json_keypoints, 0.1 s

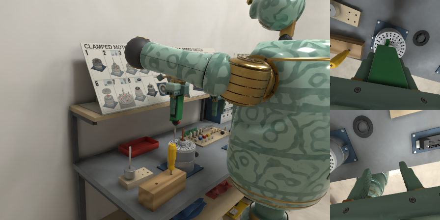R 369 -224 236, -1 1 -100, -1 -100 -1, 56. L 428 27 276, -1 1 -100, 8 -100 -1, 42. Base. Camera -194 779 548, 65 -71 -27, -73 -68 5
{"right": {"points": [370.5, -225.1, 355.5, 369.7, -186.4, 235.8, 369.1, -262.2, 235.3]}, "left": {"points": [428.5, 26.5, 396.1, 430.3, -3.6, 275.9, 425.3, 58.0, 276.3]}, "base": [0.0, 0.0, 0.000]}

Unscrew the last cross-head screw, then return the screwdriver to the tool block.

{"right": {"points": [370.3, -225.1, 355.3, 369.5, -186.4, 235.5, 368.9, -262.2, 235.0]}, "left": {"points": [427.8, 26.8, 389.0, 429.3, 1.7, 268.9, 425.2, 53.3, 269.2]}}
